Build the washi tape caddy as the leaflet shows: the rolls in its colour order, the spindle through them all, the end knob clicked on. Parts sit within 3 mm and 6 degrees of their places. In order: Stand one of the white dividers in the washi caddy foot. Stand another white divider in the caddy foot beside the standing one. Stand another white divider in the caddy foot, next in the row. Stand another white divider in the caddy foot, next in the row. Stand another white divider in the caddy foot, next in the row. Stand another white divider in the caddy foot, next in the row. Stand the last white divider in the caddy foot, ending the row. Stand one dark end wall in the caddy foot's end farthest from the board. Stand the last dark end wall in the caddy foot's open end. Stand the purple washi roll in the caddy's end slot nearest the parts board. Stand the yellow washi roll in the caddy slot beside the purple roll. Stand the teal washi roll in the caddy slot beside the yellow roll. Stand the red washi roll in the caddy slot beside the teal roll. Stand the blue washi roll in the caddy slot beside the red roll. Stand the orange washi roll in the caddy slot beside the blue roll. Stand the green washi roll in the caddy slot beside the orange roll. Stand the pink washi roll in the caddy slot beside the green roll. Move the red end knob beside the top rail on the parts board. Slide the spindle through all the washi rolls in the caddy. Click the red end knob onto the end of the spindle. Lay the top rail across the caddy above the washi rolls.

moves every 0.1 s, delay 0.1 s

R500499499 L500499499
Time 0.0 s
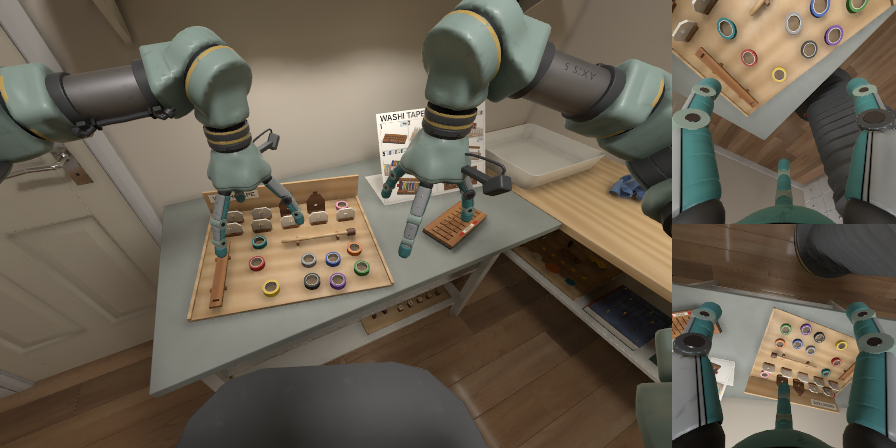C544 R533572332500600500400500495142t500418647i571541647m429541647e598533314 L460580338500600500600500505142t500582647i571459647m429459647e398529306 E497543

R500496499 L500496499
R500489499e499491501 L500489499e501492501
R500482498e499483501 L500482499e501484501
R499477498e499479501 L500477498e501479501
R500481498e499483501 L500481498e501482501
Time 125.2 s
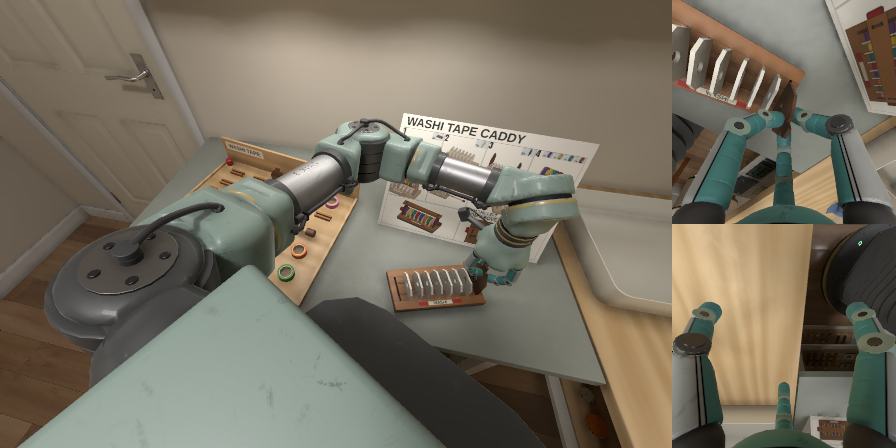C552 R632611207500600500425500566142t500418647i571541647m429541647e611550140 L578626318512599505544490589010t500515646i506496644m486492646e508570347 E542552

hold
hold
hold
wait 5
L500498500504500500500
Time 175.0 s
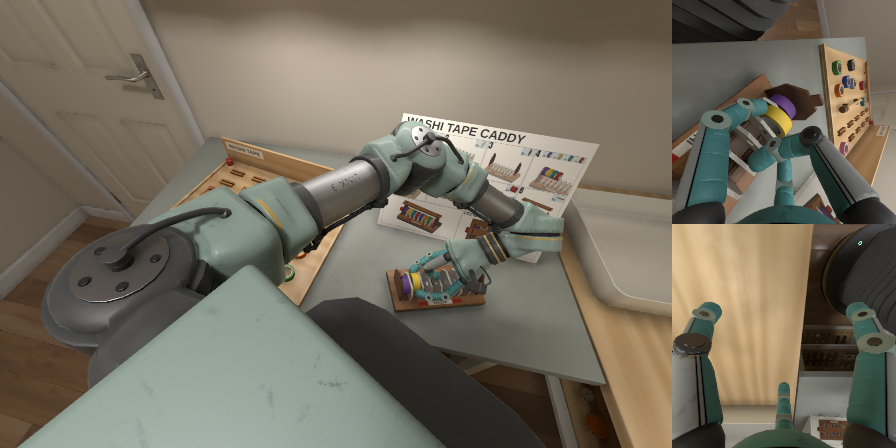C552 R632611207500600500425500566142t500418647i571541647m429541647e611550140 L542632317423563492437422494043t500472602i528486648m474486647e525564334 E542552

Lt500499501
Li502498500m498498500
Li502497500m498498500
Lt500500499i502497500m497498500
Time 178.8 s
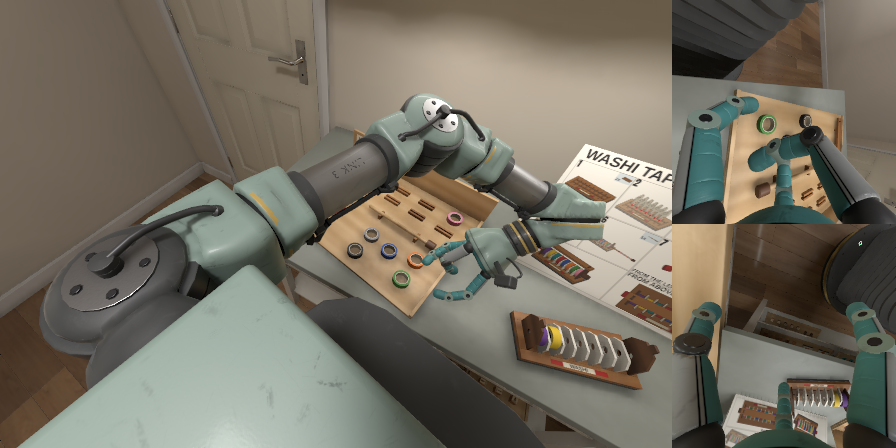C552 R632611207499600500425500566142t500418647i571541647m429541647e610550140 L545617312423563492437422494057t500472602i536480647m464479646e526553333 E542552

Lt500500499
hold
hold
hold
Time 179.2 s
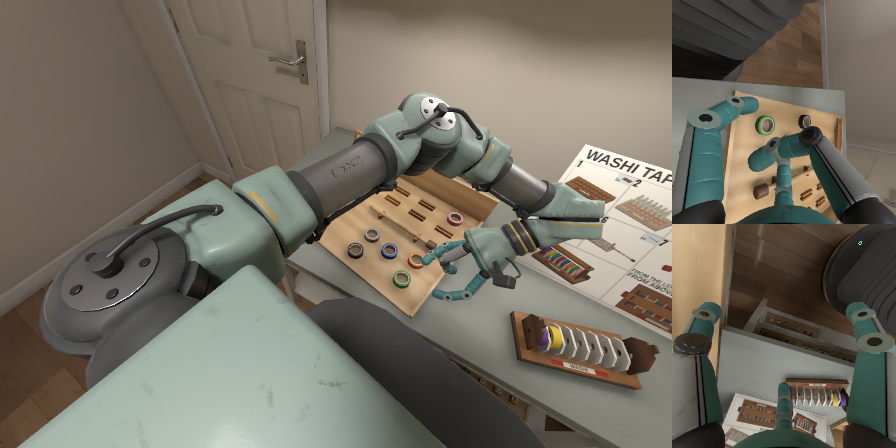C552 R632610207500600500425500566142t500418647i571541647m429541647e611550140 L545617312423563493437423494057t500472602i536480647m464479646e527553334 E542552

Lt500500501
hold
hold
R498499500 L498498500t500500499
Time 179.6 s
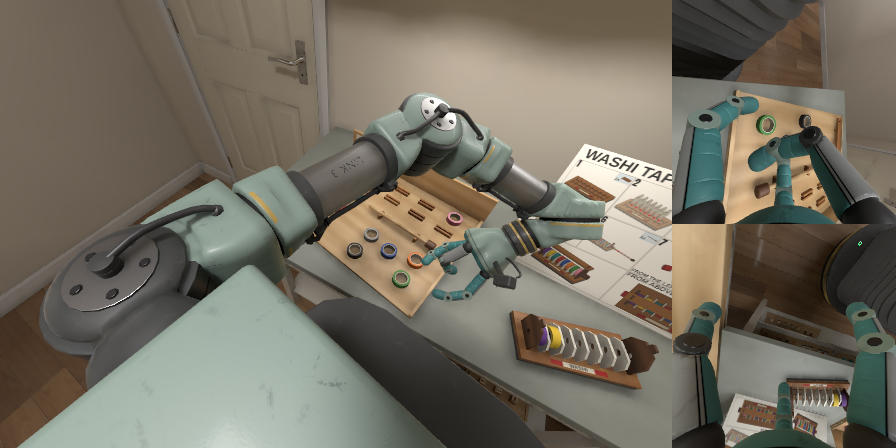C552 R632611207500600500425500566142t500418647i571541647m429541647e610550140 L545617312423563493437422493057t500472602i536480647m464479646e526553334 E542552

R499503500e502505502 Le502500498
R499509500e502511502 Le502502498
R499514500e502517502 Lt500500501e501503499
R499518500e502521502 Le501504499
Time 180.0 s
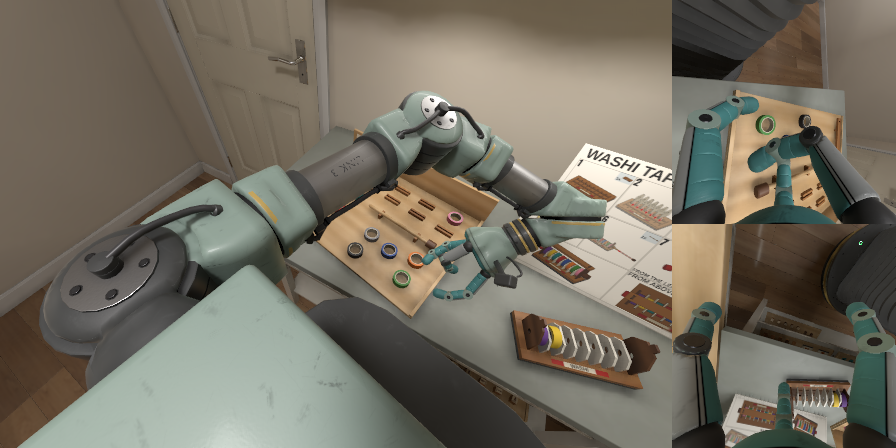C552 R632611207500600500425500566142t500418647i571541647m429541647e611550140 L545616312423563493437423493057t500472601i536480647m464479646e527552334 E542552

R498520500e501523502 Le500504499
R498520500e501523502 Le500504499
R498518500e501521502 Lt500500499e501504498
R499514500e501517502 L498499500e501503498
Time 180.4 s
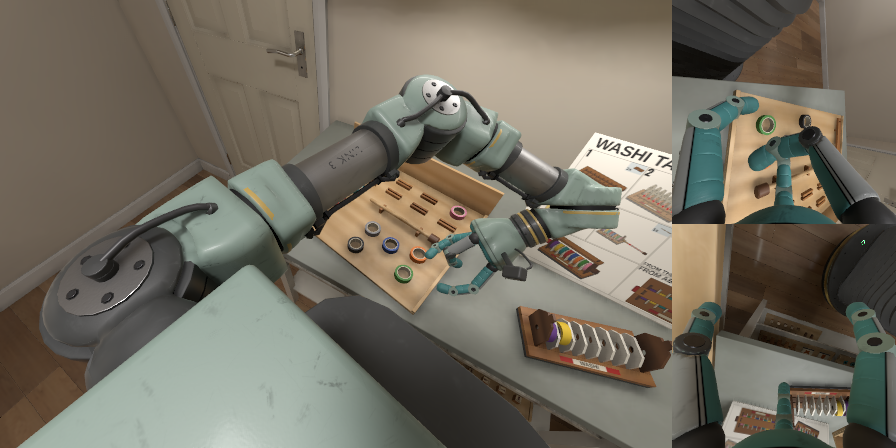C552 R632611207500600500425500566142t500418647i571541647m429541647e611550140 L545609312423563493437423493057t500472603i536480647m464479646e526547334 E542552

R499509500e501511502
hold
Lt500500501
hold
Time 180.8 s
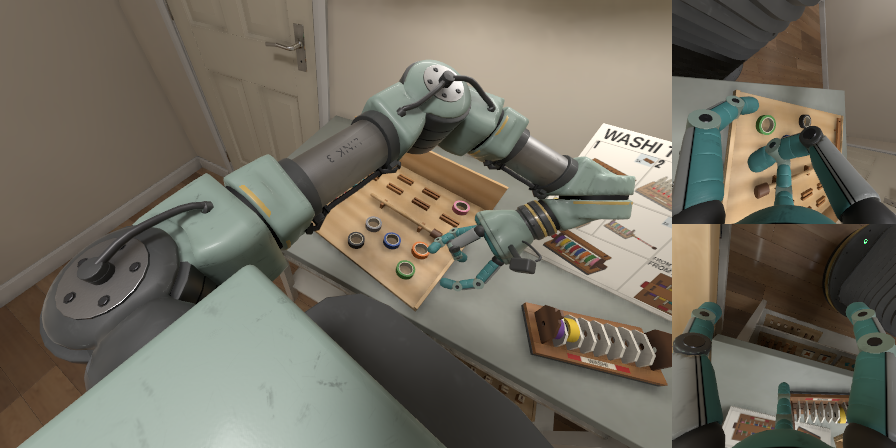C552 R632611207500600500425500566142t500418647i571541647m429541647e611550140 L545605312423563492437423494057t500472602i536480647m464479646e526544334 E542552

hold
Lt500500499 E492499
E468497
E436496
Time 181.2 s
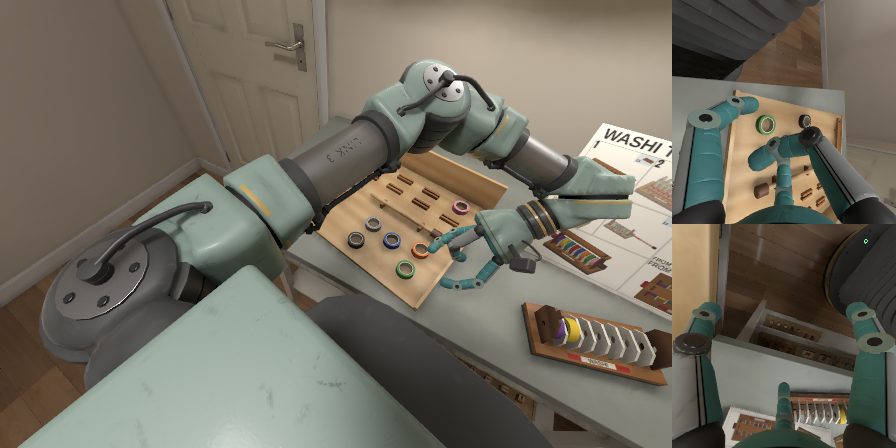C552 R632611208500600500425500566142t500418647i571541647m429541647e611550141 L544605313423563492437423493057t500472602i536480647m464479646e525544334 E541552

Lt500500501 E409494
E400494
E413494
E443496
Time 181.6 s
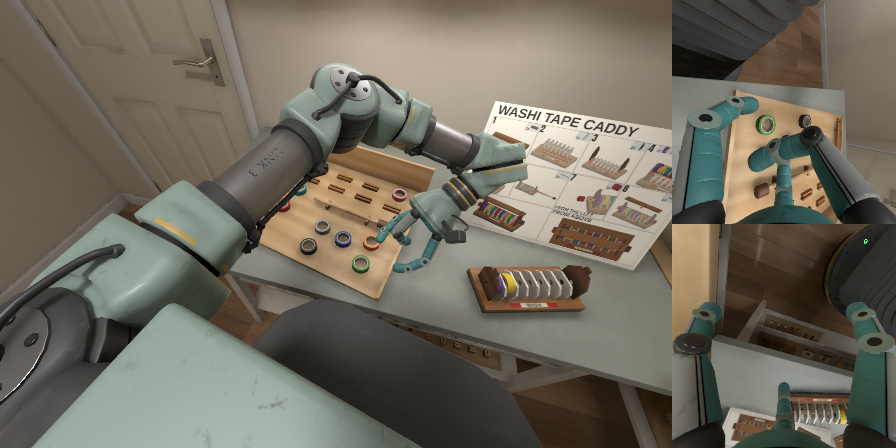C551 R633611251500600500408500539142t500418647i571541647m429541647e634551180 L517605323429563468442423474057t500472602i536480647m464479646e492544337 E523550

Lt500500499
hold
hold
hold
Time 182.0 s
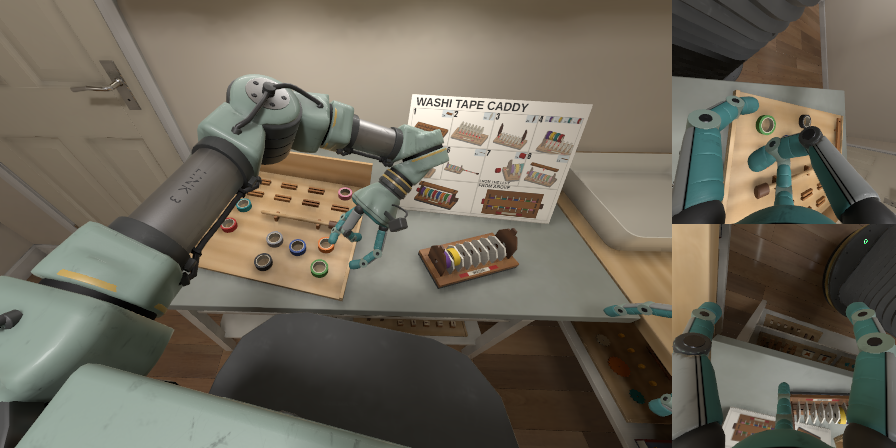C550 R627612276500600500402500520142t500418647i571541647m429541647e642551208 L499605324437563455449423463057t500472602i536480647m464479646e472544334 E512550

Lt500500501
hold
L497499500501500499500
L490501505503500496500t500500499
L481503511507500491500
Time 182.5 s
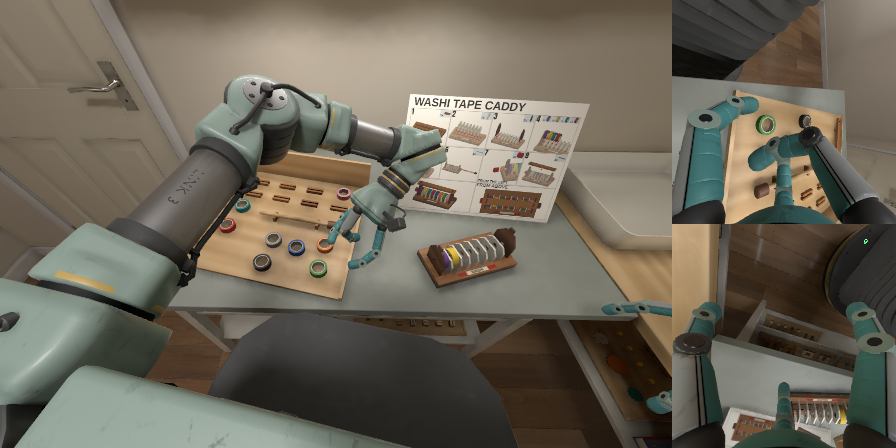C550 R627612277500600500402500520142t500418647i571541647m429541647e642551208 L499605324437563455449423463057t500472603i536480647m464479646e471544334 E512550

L470505518510499486500
L462506524513499482500t500500501
L455507529515499479500
L451508532518499477500
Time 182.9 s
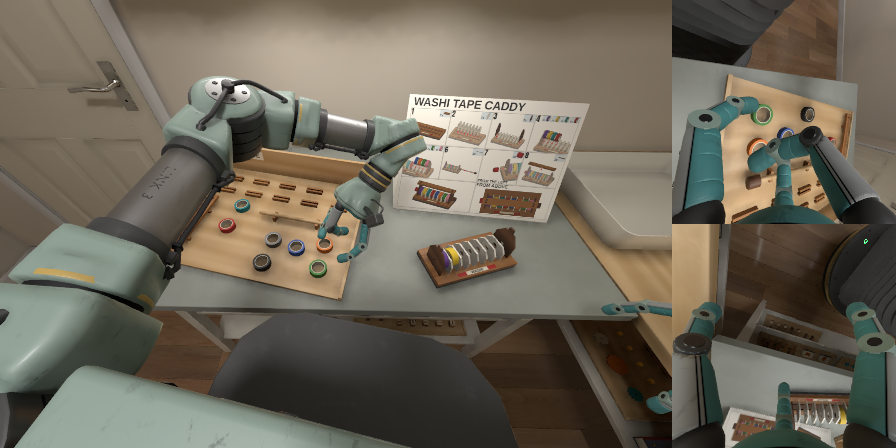C550 R627612277500600500402500520142t500418647i571541647m429541647e641551208 L491607330446574461440433456057t500472602i536480647m464479646e456546337 E512550

L447510535519499475500
L444511536520499474500t500500499
L442511538521499473500
L441512538521499472500
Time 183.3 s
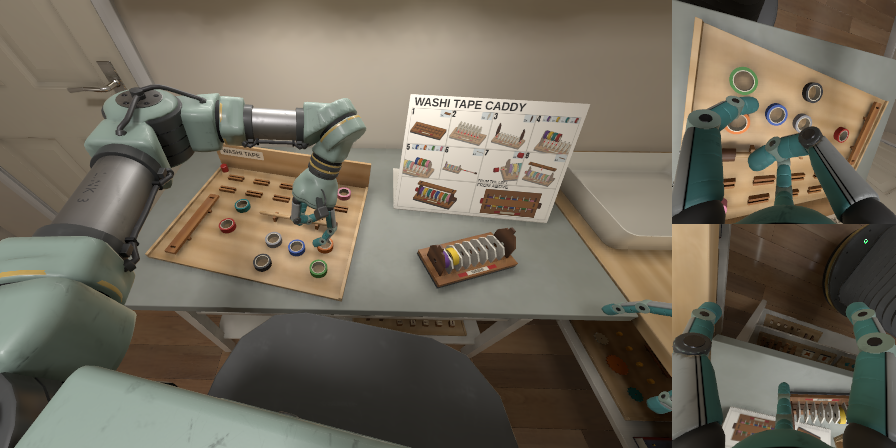C550 R627612277500600500402500520142t500418647i571541647m429541647e642551208 L476611341468592478426461445057t500472602i536480647m464479646e427549336 E512550

L441512538521499472500
L441512538521499472500t500500501
L441512539521499472500
L440513538522499473500
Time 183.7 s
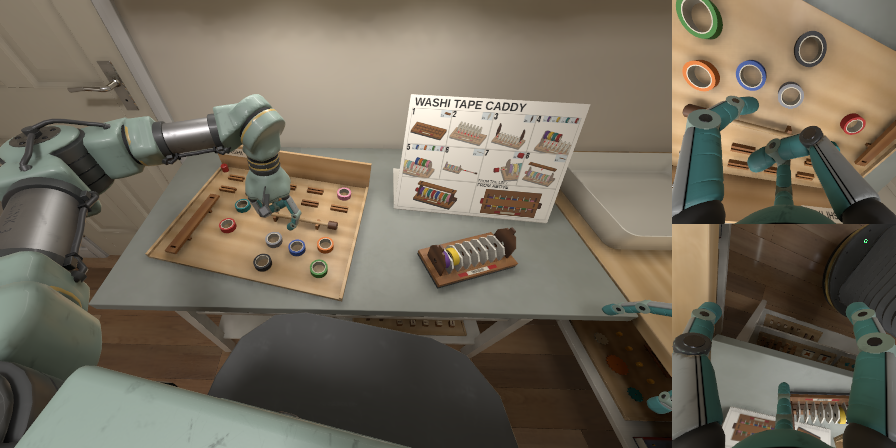C550 R627611277500600500402500520142t500418647i571541647m429541647e642551208 L459616354499600499421499439057t500472602i536480647m464479646e397557323 E512550

L442513537521499474500t500500499
L445512535520499475500
L450511533518499477500
R500499499 L454511530517499479500t500500501
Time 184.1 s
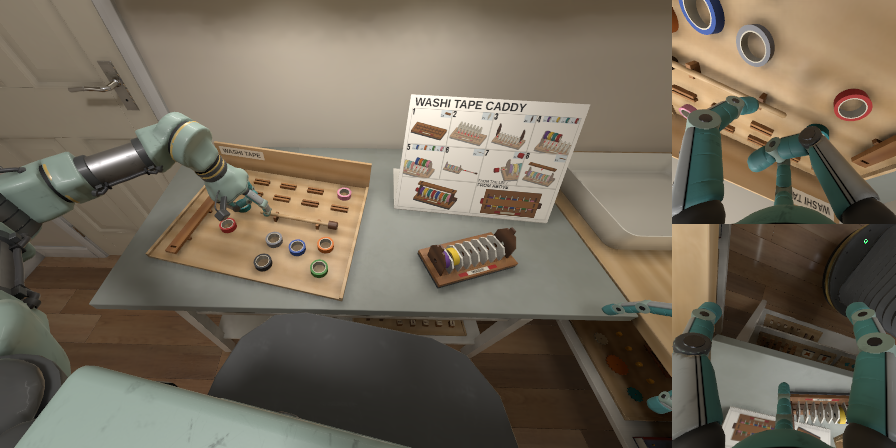C550 R627611277500600500402500520142t500418647i571541647m429541647e642551208 L442621367528594521426535442058t500472602i536480647m464479646e376565304 E512550

L462514525515498482500t500500501
L469516520512498486500
L480513513508499491500
Lt500500499
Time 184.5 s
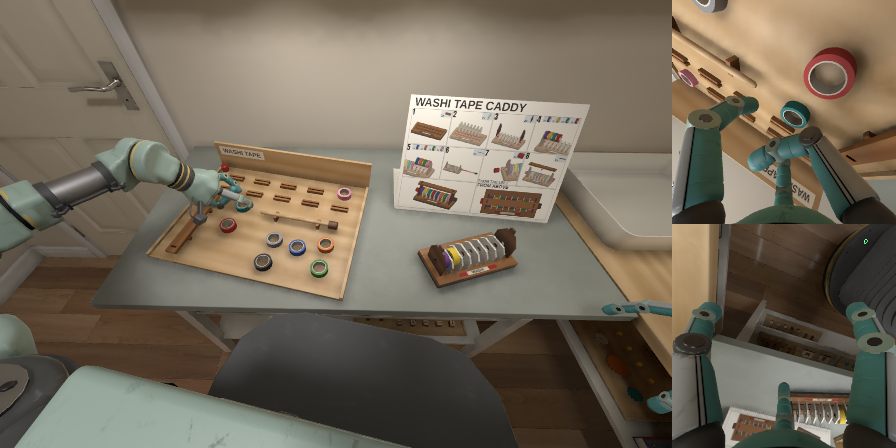C550 R627611277500600500402500520142t500418647i571541647m429541647e642551208 L430625376546581536437558449057t500472603i536480647m464479646e369568293 E512550

L496502502
hold
Lt500500501
Lt500500501
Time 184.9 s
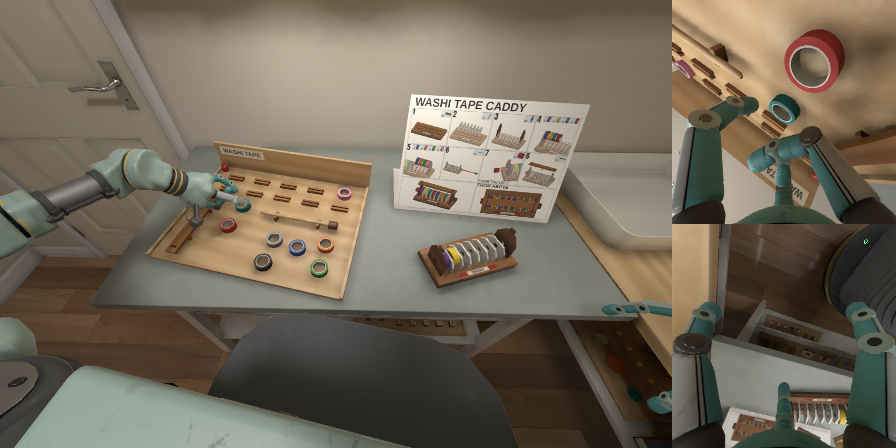C550 R627611277500600500402500520142t500418647i571541647m429541647e642551208 L427627378549578539439563451058t500472602i536480647m464479646e369569292 E512550

hold
hold
L501499499t500500499
hold
hold
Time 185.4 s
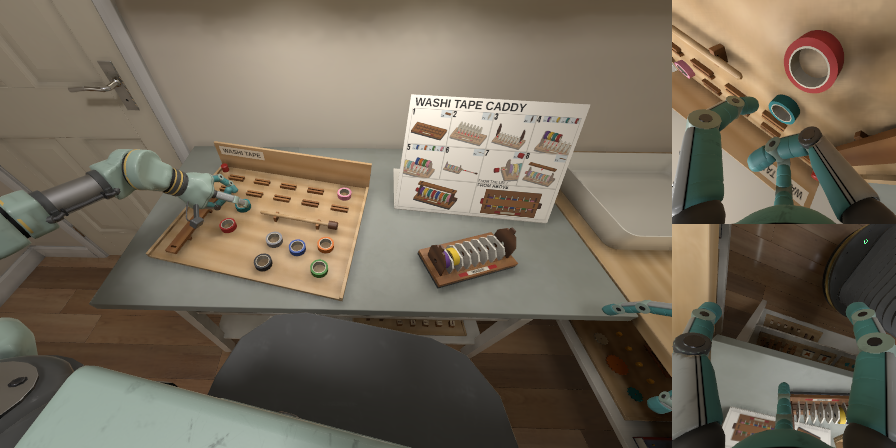C550 R627611277500600500402500520142t500418647i571541647m429541647e642551208 L427627378549578539439563451058t500472602i536480647m464479646e369569292 E512550

Lt500500501
Lt500500501
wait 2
L499506499500499499500t500500499
L499513498
L499517498
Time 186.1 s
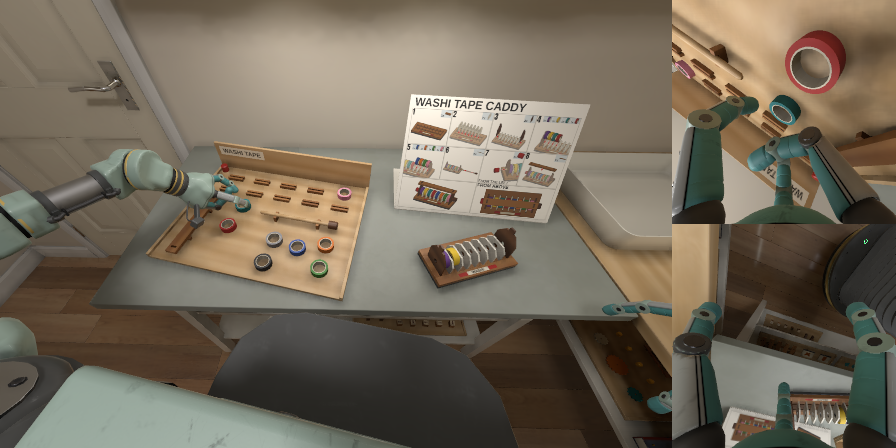C550 R627611277500600500402500520142t500418647i571541647m429541647e642551208 L427627378549578539439563451058t500472602i536480647m464479646e369570292 E512550

L499516498t500500501
L499511499t500500501
hold
hold
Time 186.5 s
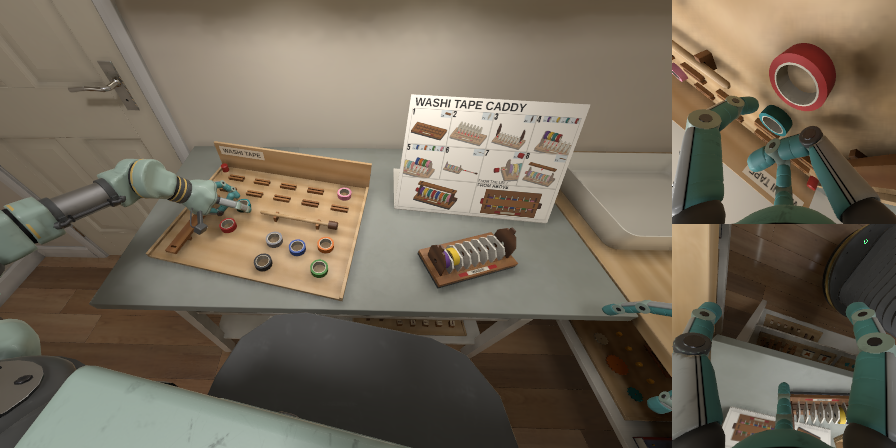C550 R627611277500600500402500520142t500418647i571541647m429541647e642551208 L427633378549578540440563451058t500471602i536480647m464479646e369572292 E512550

Lt500500499
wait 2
Lt500500501i498501501m502501501
Lt500500501
Li497501501
Li496502500m503502500
Lt500500499i496502500m503502500
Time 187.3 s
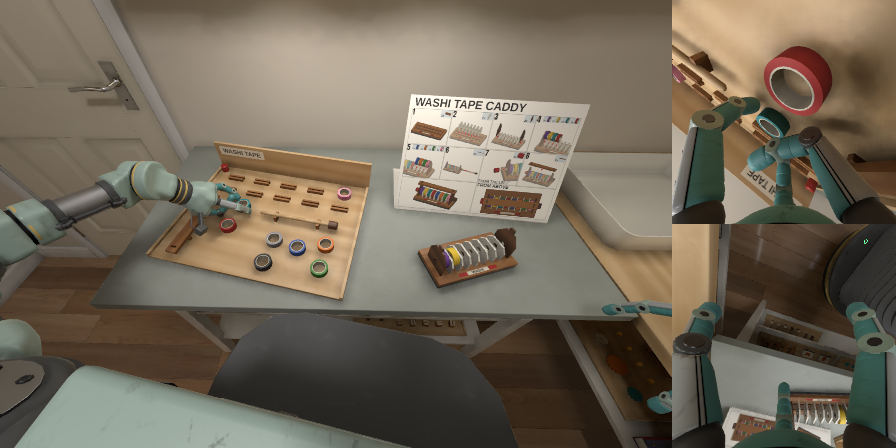C550 R627611277500600500402500520142t500418647i571541647m429541647e642551208 L427633378549578540440563451055t500472603i533481648m466480647e369572292 E512550

Li496502500m503502500
Li496502500m503502500
Lt500500501i496502500m503502500
Lt500500501i496502500m503502500
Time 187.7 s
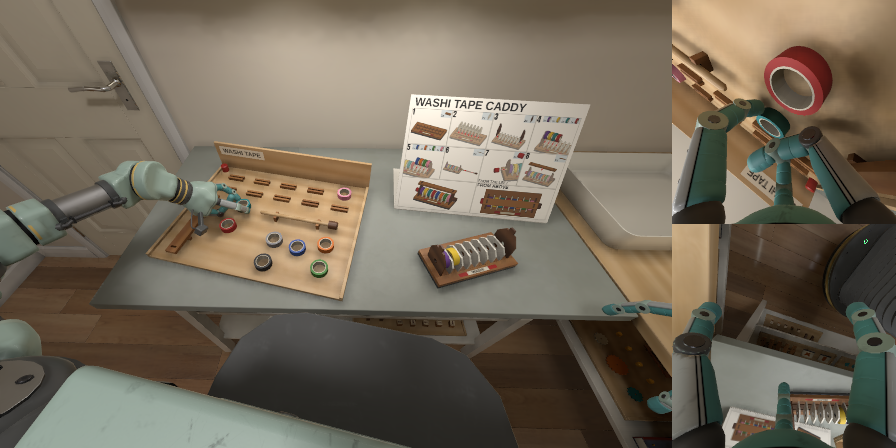C550 R627611277500600500402500520142t500418647i571541647m429541647e642551208 L427633378549578540440563451049t500471602i529483647m470482647e369572292 E512550

Li496502500m503502500
Li496502499m503502500
Lt500500499i495503498m504502499
Lm505502499
hold
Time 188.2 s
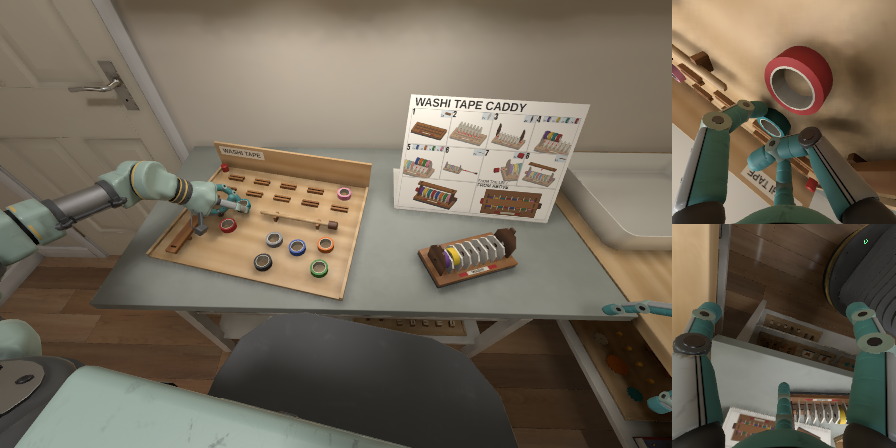C550 R627611277500600500402500520142t500418647i571541647m429541647e642551208 L427633378549578540440563451045t500471602i526485647m471484647e369572292 E512550

L500492499t500500501i495501499m506501499
L502479499501501500500
L508470500501506502500i494499499
L519470500500513505500
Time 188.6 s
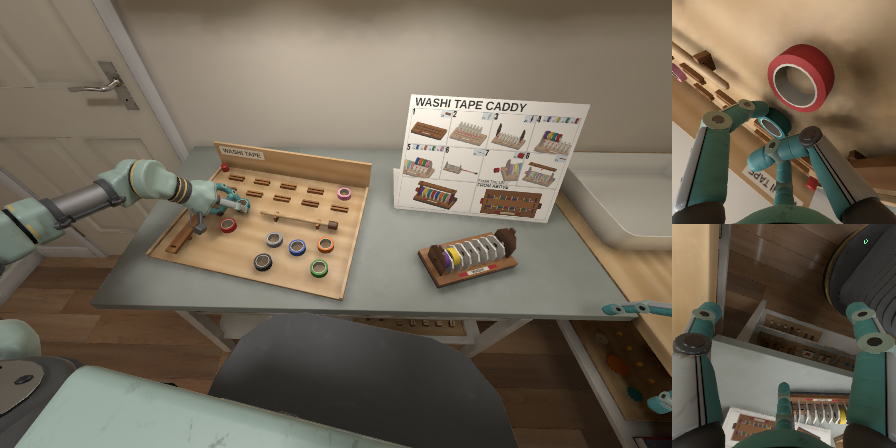C550 R627611277500600500402500520142t500418647i571541647m429541647e642551208 L427631378549577540440563451044t500471603i526486647m472485647e369571292 E512550

L531476500499520508500
L541483501499525510500
L549486502499531512500
L558488502499536514500
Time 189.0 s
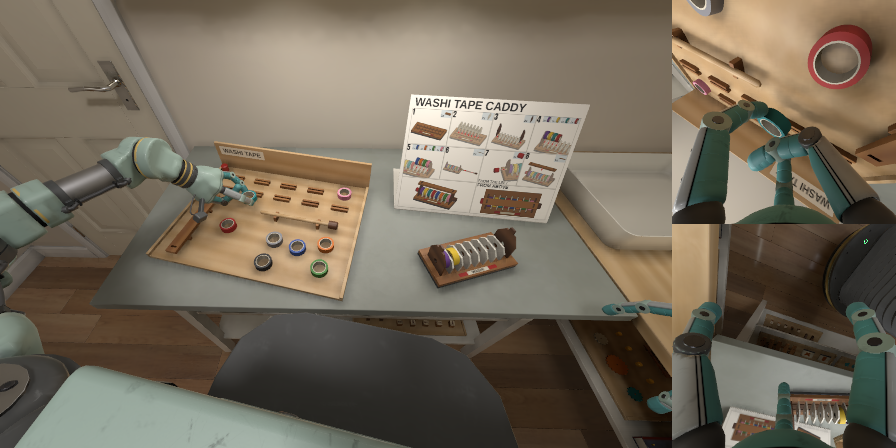C550 R627611277500600500402500520142t500418647i571541647m429541647e642551208 L435624378550581530428559463044t500471603i525485647m472484647e373570298 E512550

L566487501498541516500e555488559
L571487501498544517500e566482562
L573486501499546518500e577474563
L574486501499547518500e586470558
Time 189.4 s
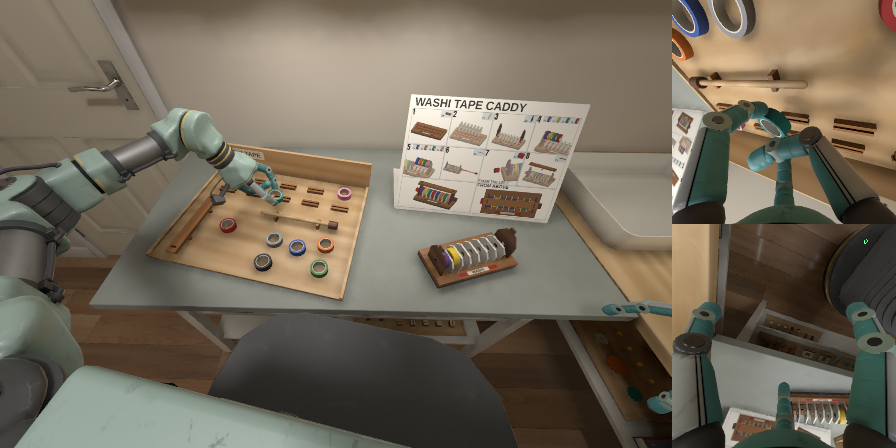C550 R627611277500600500402500520142t500418647i571541647m429541647e642551208 L455621378545589508411545497044t500471603i525485647m472484648e388567315 E512550

L574485498502547518500e588469549
L573485493505547516500
L572486487510547514500
L570487482513546512500
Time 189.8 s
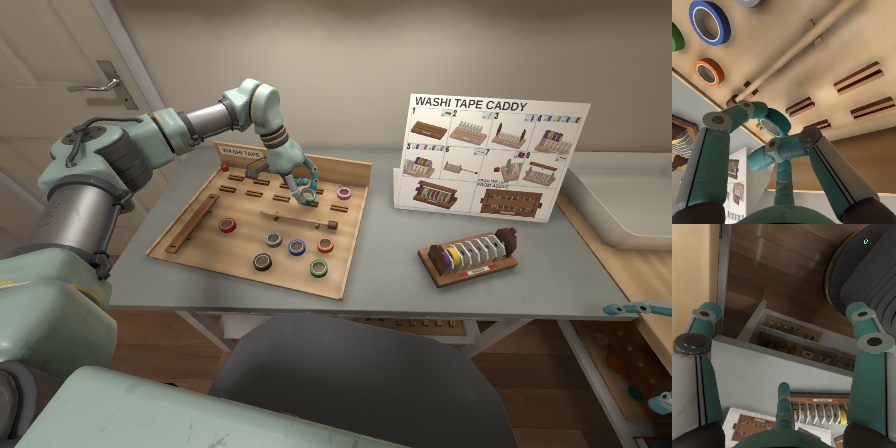C550 R627611277500600500402500520142t500418647i571541647m429541647e642551208 L478617377526596490414527544044t500471603i525485647m472484648e414558332 E512550

L568488480515546510500
L567488479516546509500
L567488478516547508500
L568488478516547508500
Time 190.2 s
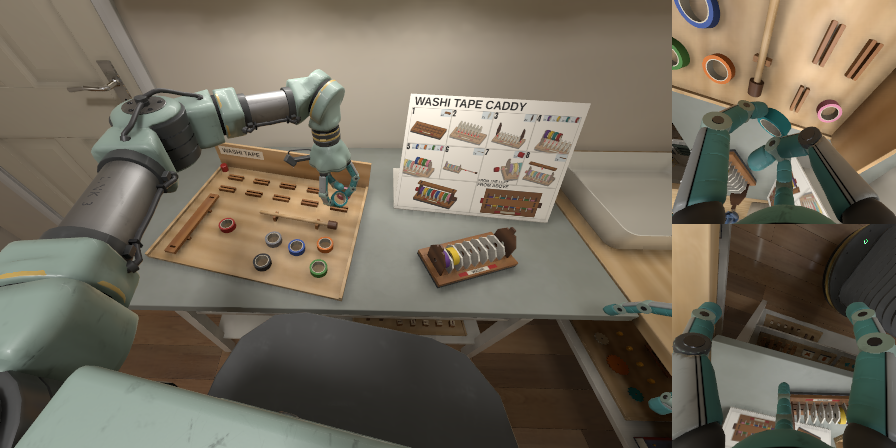C550 R627611277500600500402500520142t500418647i571541647m429541647e642551208 L500613372509599496446508584044t500471603i525485647m472484648e434550337 E512550

L567488476516547507500
L566488474517547505500
L564488470517546501500
L562488466516546496500
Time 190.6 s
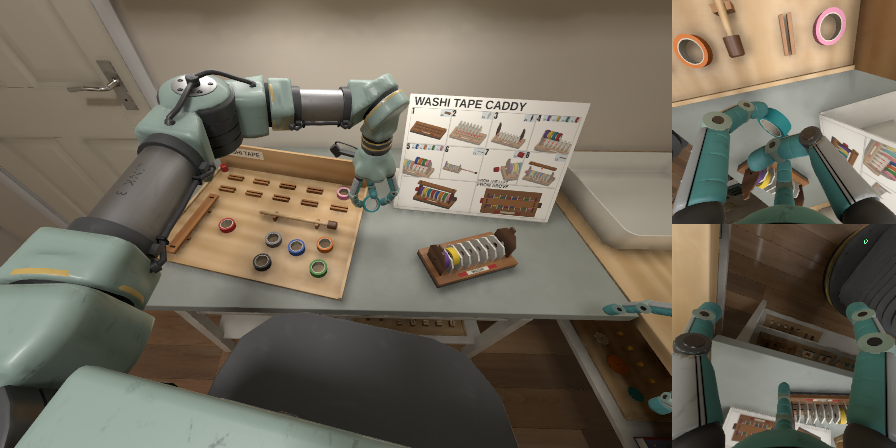C550 R627611277500600500402500520142t500418647i571541647m429541647e642551208 L521610366503599511495489599044t500471603i525485647m472484648e453544337 E512550

L560488462515546492500
L559488460514547489500
L558488459514547488500
L557488460514546488500
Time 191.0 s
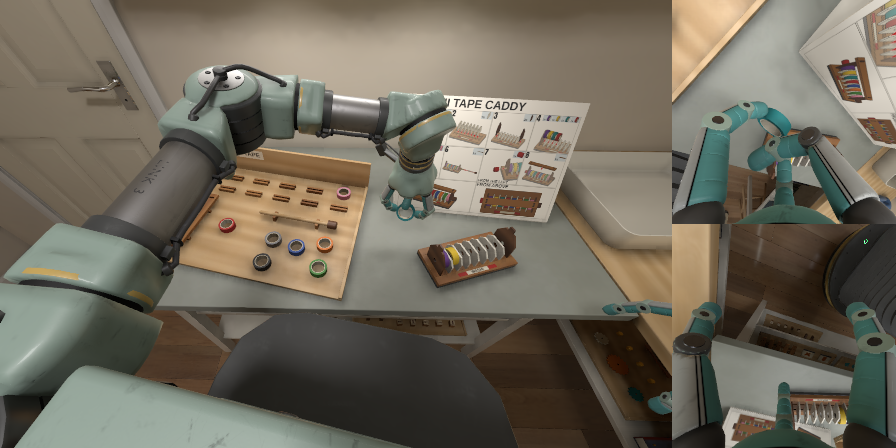C550 R627611277500600500402500520142t500418647i571541647m429541647e642551208 L542606355517596523543471586044t500471603i525485647m472484648e461542336 E512550

L553489462513543488500
L548490466511538489500
L541493470509533491500
L536496474508529492500
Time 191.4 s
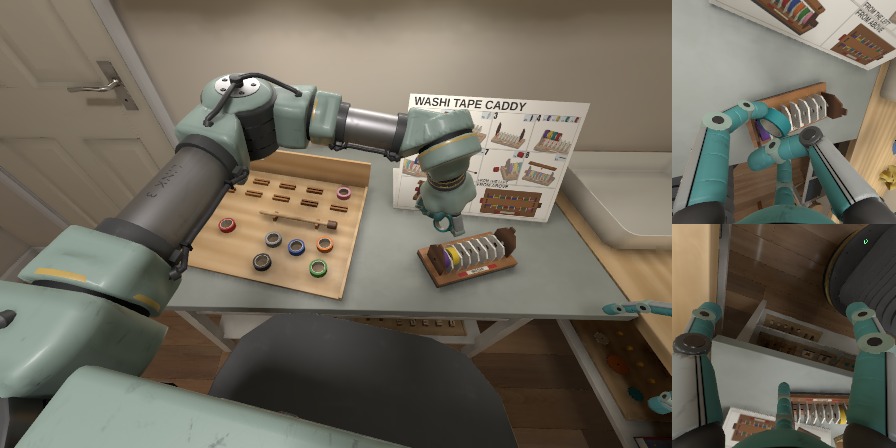C550 R627611277500600500402500520142t500418647i571541647m429541647e642551208 L560603344540589523572454551044t500471603i525485647m472484648e466544335 E512550

L528506480507523493500
L518523487505516495500
L509529493
L503522496
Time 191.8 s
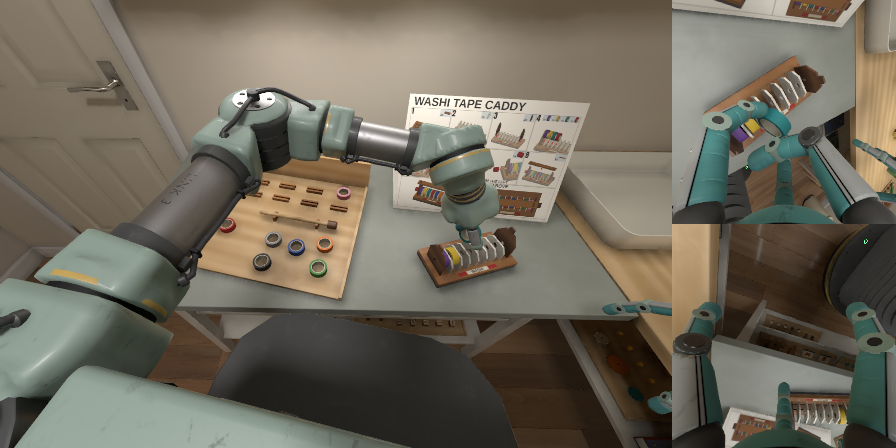C550 R627611277500600500402500520142t500418647i571541647m429541647e641551208 L571604337552584517580445526044t500471603i525485647m472484648e470549334 E512550

L500510498
hold
hold
hold
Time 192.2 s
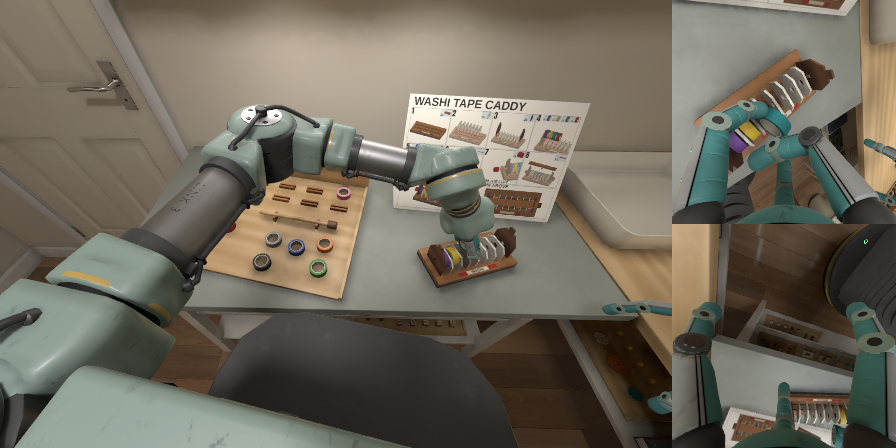C550 R627611277500600500402500520142t500418647i571541647m429541647e642551208 L572610336554583516580444523044t500471603i525485647m472484648e471553334 E512550

hold
hold
hold
hold
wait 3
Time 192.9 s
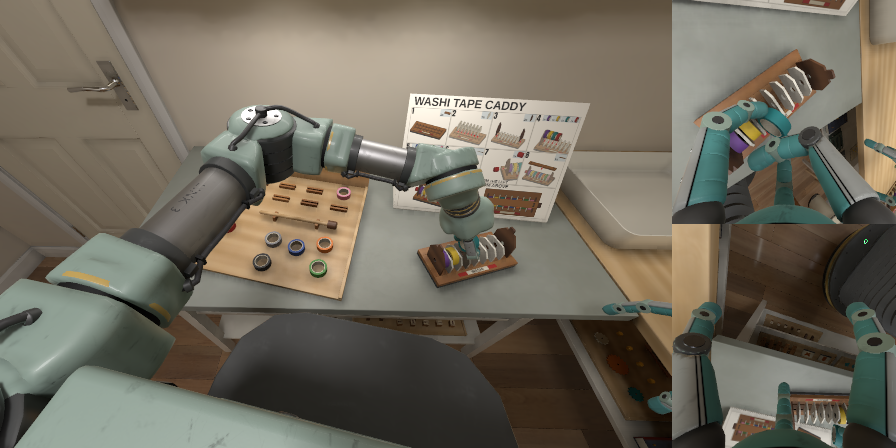C550 R627611277500600500402500520142t500418647i571541647m429541647e642551208 L572610336554583516580444523044t500471603i525485647m472484648e471553334 E512550

L498498499
hold
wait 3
L498504499499501500500
L497509499499502500500
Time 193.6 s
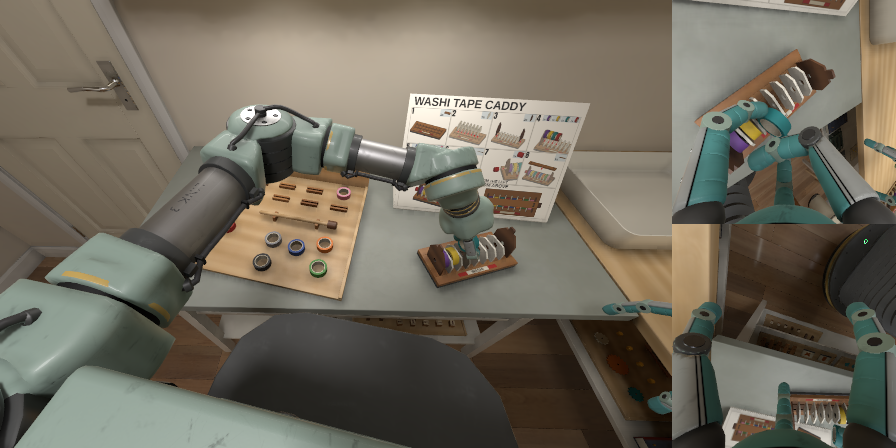C550 R627611277500600500402500520142t500418647i571541647m429541647e642551208 L572610336554583516580444523044t500471603i525485647m472484648e470553334 E512550

L497509499
hold
L498501499
hold
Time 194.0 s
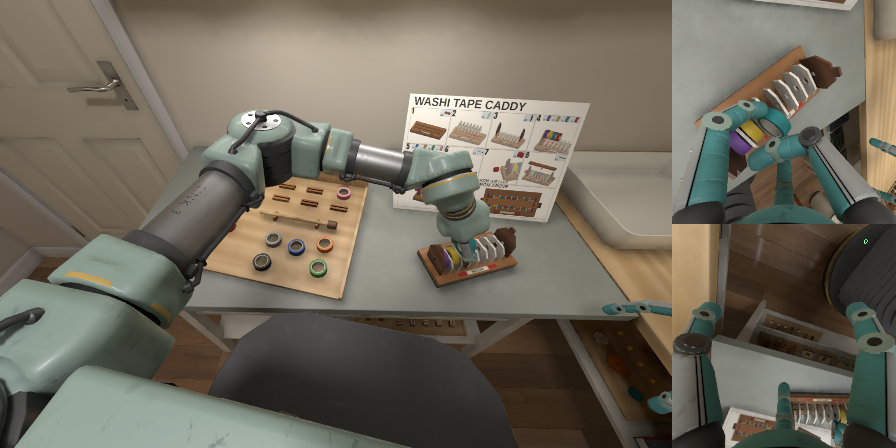C550 R627611277500600500402500520142t500418647i571541647m429541647e642551208 L571613336554583514580444522044t500471603i525485647m472484648e470555334 E512550

hold
L501499500
L503499501
L504500501
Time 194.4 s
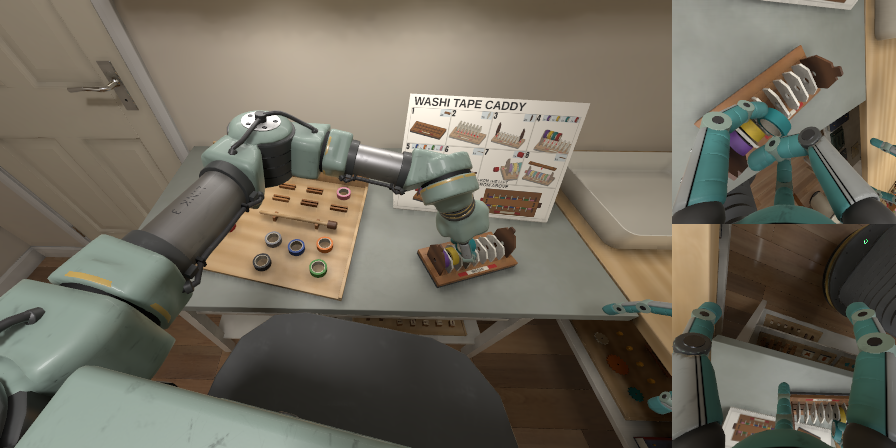C550 R627611277500600500402500520142t500418647i571541647m429541647e642551208 L571613336554583514580444522044t500471603i525485647m472484648e470555334 E512550

L502501500501500499500
L498503498502500495500
L494505498503499490500
L490508497505499484500
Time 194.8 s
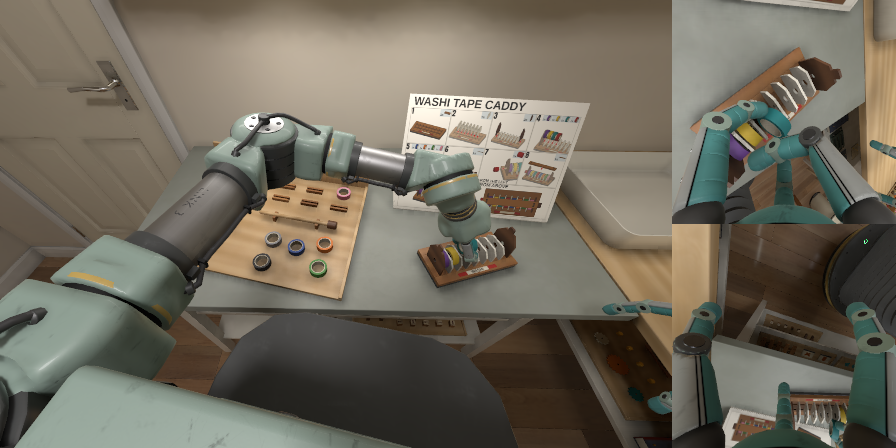C550 R627611277500600500402500520142t500418647i571541647m429541647e641551208 L573614336555582515579443521044t500471603i525485647m472484648e470556334 E512550

L488509497505500481500
L490508496505500483500
L493506497503500487500
L495505497503500491500
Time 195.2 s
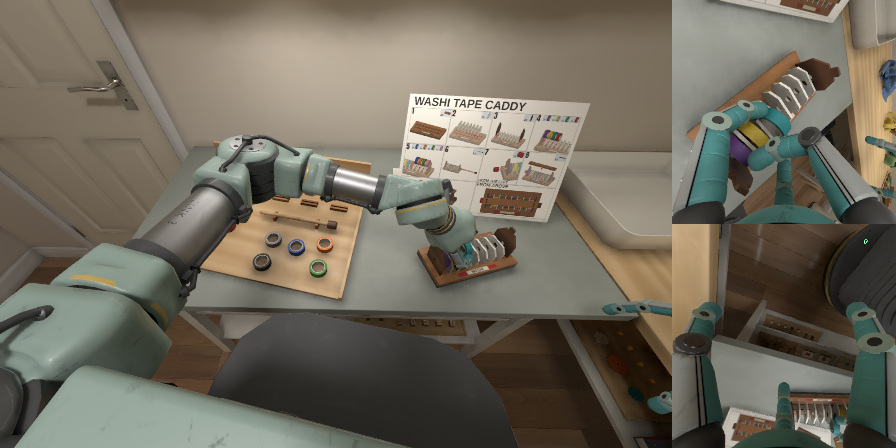C550 R627611277500600500402500520142t500418647i571541647m429541647e642551208 L570617336568571519568429519044t500471603i525485647m472484648e461567335 E512550

L496505498502500493500
L497503498
L497501499501500497500
hold
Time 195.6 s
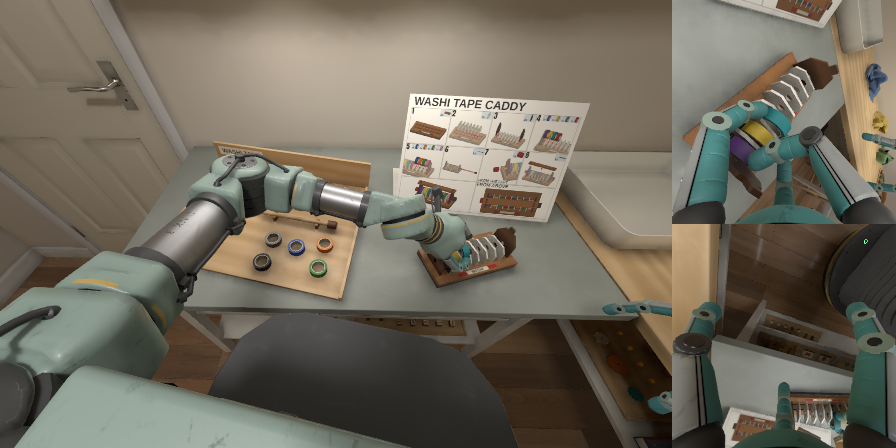C550 R627611277500600500402500520142t500418647i571541647m429541647e642551208 L569618335574564521562423517044t500471603i525485647m472484648e456574334 E512550

hold
hold
hold
L499499499i503498500m497498500
Li502499500
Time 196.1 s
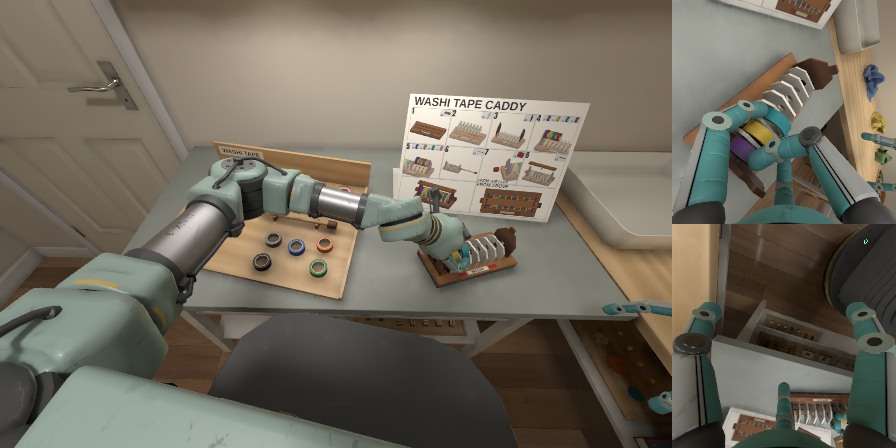C550 R627611277500600500402500520142t500418647i571541647m429541647e642551208 L569618335575563521561422516044t500471603i525485647m472484648e456575334 E512550

Li502499499m497498500
Li502499500m497498500
Lt500500499i503498500
Li503498500
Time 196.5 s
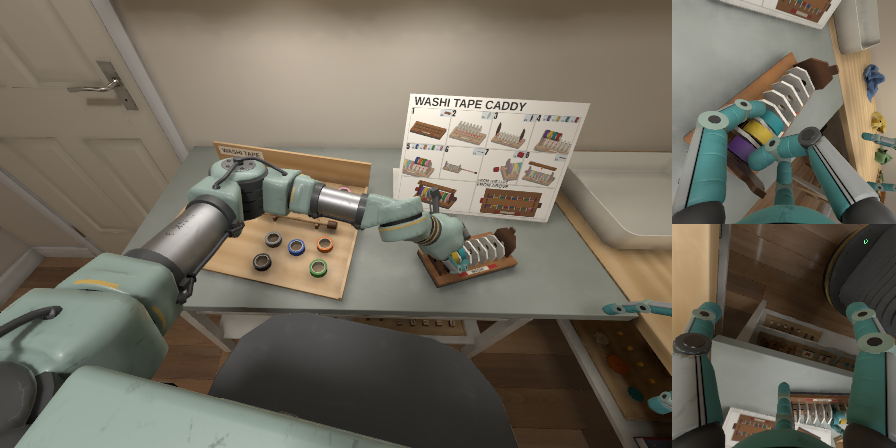C550 R627611277500600500402500520142t500418647i571541647m429541647e642551208 L569619335575563521561422516049t500471603i528484647m468482648e456575334 E512550

Li503498500m498499499
Li503499500m498499499
Li503498500m498498499
Li503498500m498498500
Li503498500
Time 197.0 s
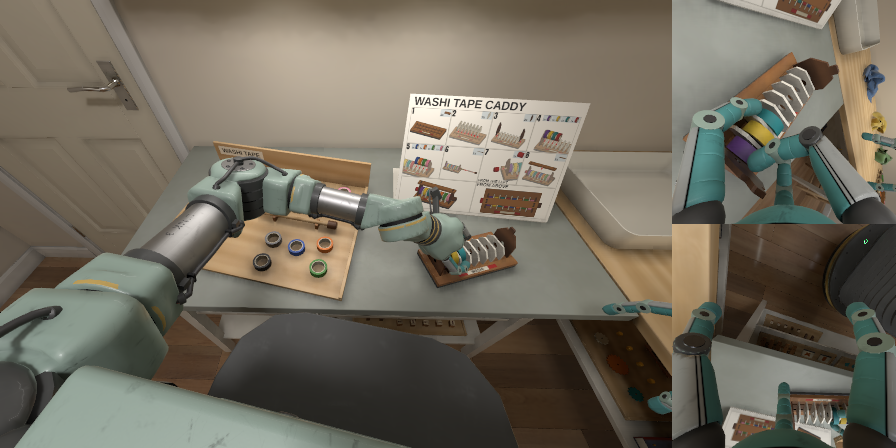C550 R627611277500600500402500520142t500418647i571541647m429541647e642551208 L569619335575563521561422516054t500471602i532481647m466480647e456575334 E512550

Li503499500
Lt500500499
hold
L499489499t500500501
L499473499
L493457501499500502500
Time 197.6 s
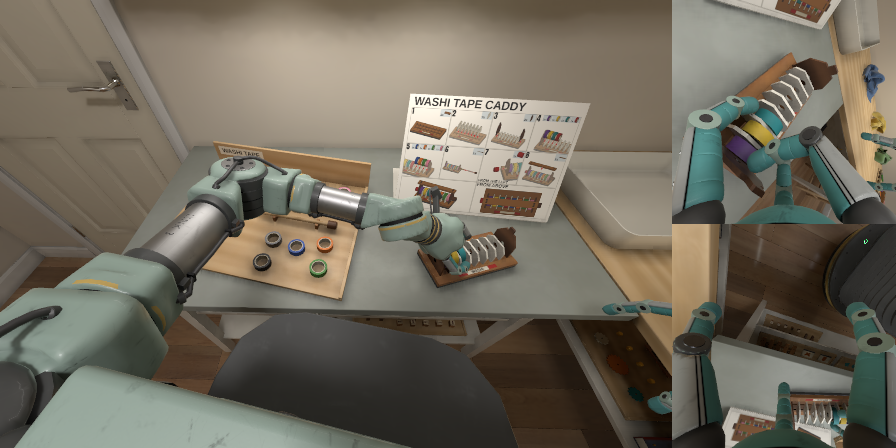C550 R627611277500600500402500520142t500418647i571541647m429541647e642551208 L569617335575563521561422516057t500471602i535480647m465479647e456575334 E512550

L482450503497499505500
L466457507495498509500t500500499
L449474510493497514500
L437491513491496518500e464457505
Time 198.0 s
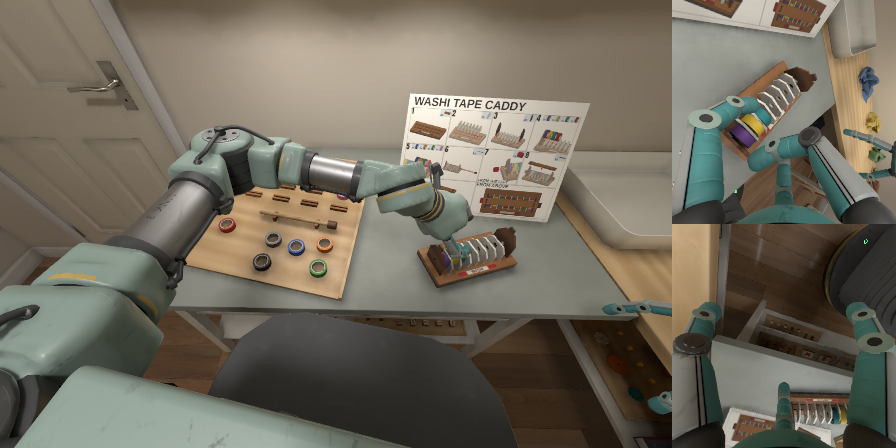C550 R627611277500600500402500520142t500418647i571541647m429541647e641551208 L563604337571568520565427520057t500471602i536480647m465479647e453563337 E512550

L430502515489495520500t500500501
L428506515489495521500
L428508515489495521500
L428509515489496522500
